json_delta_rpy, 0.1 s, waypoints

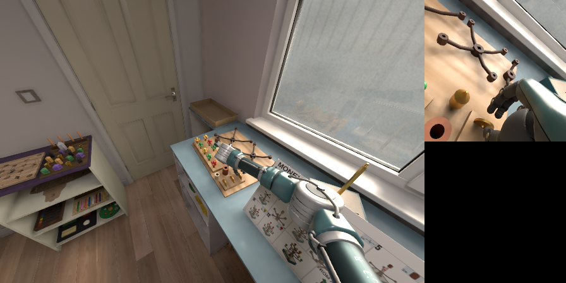R 649 50 963, 3 -4 -100, 73 -68 4, 20, tips 15 29 124, 24 64 125, 6 65 125, -10 40 66, -21 39 60. Base. Head 19 38. Camera 137 27 1549, 75 26 -61, 33 -94 0

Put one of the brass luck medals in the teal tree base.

{"arm": {"position": {"x": -0.4, "y": 2.0, "z": -11.5}, "grip": 0.10, "thumb": {"thumb_x": 0.0, "thumb_y": 4.9, "thumb_z": 0.0}, "index": {"index_x": 0.0, "index_y": -6.1, "index_z": 0.1}, "middle": {"middle_x": 0.0, "middle_y": -6.1, "middle_z": 0.1}, "ring": {"ring_x": -0.1, "ring_y": 0.4, "ring_z": 0.1}, "little": {"little_x": 0.7, "little_y": 0.0, "little_z": 0.0}}, "base": {"forward": -0.3, "left": 0.0, "turn_left": 0.0}}
